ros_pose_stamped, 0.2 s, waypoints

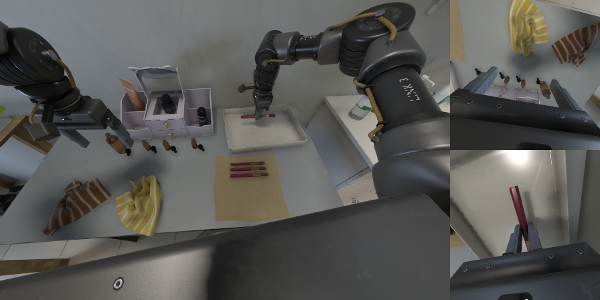R 617 -262 69, 0 0 -100, 99 -12 0, 14. L 420 251 241, 0 1 -100, 17 99 0, 110. Base. Head -11 55. Camera 121 -13 559, 56 -11 -82, -19 -98 0
right_pose: {position: {x: 0.6174, y: -0.2618, z: 0.0690}, orientation: {x: 0.748, y: 0.663, z: 0.001, w: 0.002}}
right_gripper: {position: 0.0136}
left_pose: {position: {x: 0.4203, y: 0.2514, z: 0.2409}, orientation: {x: -0.085, y: -0.996, z: -0.002, w: 0.002}}
left_gripper: {position: 0.1100}
base: {forward: 0.0000, left: 0.0000, turn_left: 0.000}
head: {pan: -0.189, tilt: 0.967}

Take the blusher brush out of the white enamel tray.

right_pose: {position: {x: 0.5701, y: -0.2436, z: 0.0748}, orientation: {x: 0.745, y: 0.667, z: 0.001, w: 0.002}}
right_gripper: {position: 0.0094}
left_pose: {position: {x: 0.4197, y: 0.2514, z: 0.2412}, orientation: {x: -0.085, y: -0.996, z: -0.003, w: 0.002}}
base: {forward: 0.0001, left: 0.0000, turn_left: 0.000}
